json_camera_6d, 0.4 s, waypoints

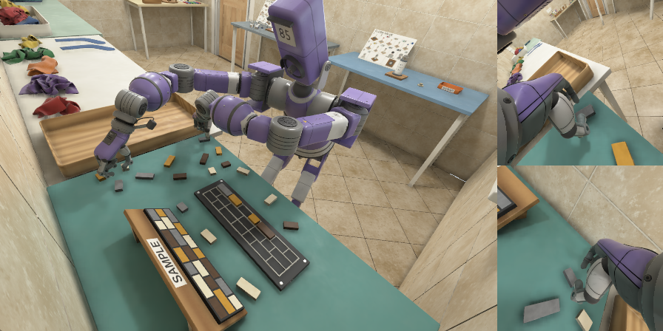R -412 23 767, -11 76 65, -55 50 -67, 15, tips 17 25 107, 18 68 108, 6 43 74, -10 41 66. L -184 -129 1018, -10 76 64, 41 62 -67, 15, tips 17 -26 106, 17 -68 108, 6 -43 74, -10 -40 66. Base. Camera 605, 10 -76 -64
{"right": {"position": [-0.412, 0.023, 0.767], "rotation": [0.828, 0.427, -0.364, -0.551, 0.495, -0.672], "gripper": 0.015, "thumb": [0.017, 0.025, 0.107], "index": [0.018, 0.068, 0.108], "middle": [0.006, 0.043, 0.074], "ring": [-0.010, 0.041, 0.066]}, "left": {"position": [-0.184, -0.129, 1.018], "rotation": [0.907, -0.197, 0.372, 0.410, 0.617, -0.672], "gripper": 0.015, "thumb": [0.017, -0.026, 0.106], "index": [0.017, -0.068, 0.108], "middle": [0.006, -0.043, 0.074], "ring": [-0.010, -0.040, 0.066]}, "base": [0.000, 0.000, 0.000]}

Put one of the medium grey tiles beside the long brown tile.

{"right": {"position": [-0.411, 0.023, 0.767], "rotation": [0.828, 0.427, -0.364, -0.551, 0.496, -0.671], "gripper": 0.016, "thumb": [0.017, 0.025, 0.107], "index": [0.018, 0.068, 0.108], "middle": [0.006, 0.043, 0.074], "ring": [-0.010, 0.041, 0.066]}, "left": {"position": [-0.187, -0.130, 1.022], "rotation": [0.909, -0.192, 0.371, 0.404, 0.624, -0.669], "gripper": 0.015, "thumb": [0.017, -0.026, 0.106], "index": [0.017, -0.068, 0.108], "middle": [0.006, -0.044, 0.073], "ring": [-0.010, -0.041, 0.065]}, "base": [0.000, 0.000, 0.000]}
